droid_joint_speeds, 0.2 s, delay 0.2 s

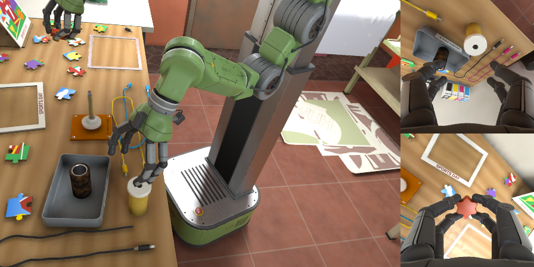R joints 6 -20 82 42 150 98 -149, 585 -255 195, 37 -5 -93, 35 -92 19, 19, tips 19 -18 145, 18 16 145, -18 15 144, -18 -16 145. L joints 10 4 14 101 38 -115 -51, 560 286 168, 41 8 -91, -20 98 0, 84, tips 18 50 147, 18 -50 146, -18 -49 147, -18 49 147. Torso joints 811. Base. Camera 738 692 706, -47 -55 -68, -85 50 18

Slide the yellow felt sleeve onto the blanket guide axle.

[0.00, -0.01, 0.01, 0.01, 0.00, 0.00, 0.00, 0.97, 0.000, 0.000, 0.000, 0.000, 0.000, 0.000, 0.000, 0.000, 0.000, 0.000, 0.000, 0.000, 0.01, -0.02, -0.01, 0.01, -0.01, 0.03, -0.03, 0.34, 0.000, 0.000, 0.000, 0.000, 0.000, 0.000, 0.000, 0.000, 0.000, 0.000, 0.000, 0.000, 0.000, 0.000, 0.000, 0.00]
